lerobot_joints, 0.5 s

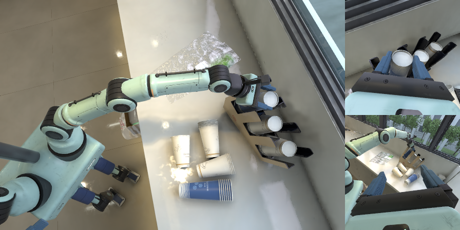R joints -8 -17 -13 129 65 69 38, 265 -70 396, 23 96 -16, 89 -14 43, 94. L joints 27 41 -12 34 4 37 150, 582 622 283, 69 39 -61, 30 -92 -26, 56. Torso joints 321. Camera 545 213 1009, -27 25 -93, 84 53 -10
{"right_j1.pos": -8.0, "right_j2.pos": -16.6, "right_j3.pos": -12.5, "right_j4.pos": 128.6, "right_j5.pos": 64.6, "right_j6.pos": 68.9, "right_j7.pos": 38.1, "right_grip.pos": 100, "left_j1.pos": 26.5, "left_j2.pos": 41.4, "left_j3.pos": -12.1, "left_j4.pos": 33.6, "left_j5.pos": 3.6, "left_j6.pos": 37.1, "left_j7.pos": 150.3, "left_grip.pos": 60, "t1.pos": 320.8}

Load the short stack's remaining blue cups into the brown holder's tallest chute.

{"right_j1.pos": -8.0, "right_j2.pos": -16.7, "right_j3.pos": -12.5, "right_j4.pos": 128.6, "right_j5.pos": 64.6, "right_j6.pos": 68.9, "right_j7.pos": 38.1, "right_grip.pos": 100, "left_j1.pos": 30.2, "left_j2.pos": 35.1, "left_j3.pos": -6.0, "left_j4.pos": 45.1, "left_j5.pos": 7.4, "left_j6.pos": 29.8, "left_j7.pos": 141.8, "left_grip.pos": 57, "t1.pos": 320.8}
